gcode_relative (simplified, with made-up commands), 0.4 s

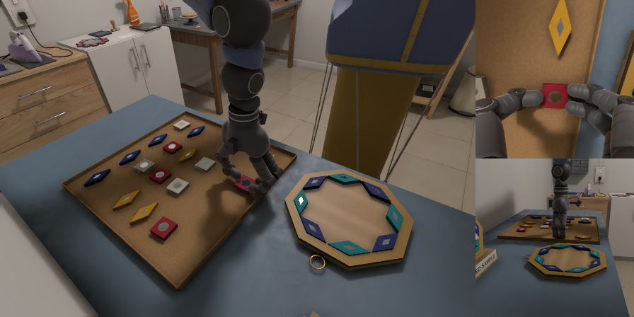R 714 -228 17, 0 0 -100, 16 99 0, 34, tips 0 -28 158, 15 28 159, -15 28 160. Camera 1103 -26 461, -67 -38 -64, -46 89 -5

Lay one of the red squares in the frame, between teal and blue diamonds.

G91 G1 X8.9 Y34.3 Z22.8 A-0.1 B-0.2 C6.8 S18.7
M100 (thumb) 0.0 2.0 -0.6
M100 (index) 0.0 -2.7 -1.4
M100 (middle) 0.0 -2.2 -0.5
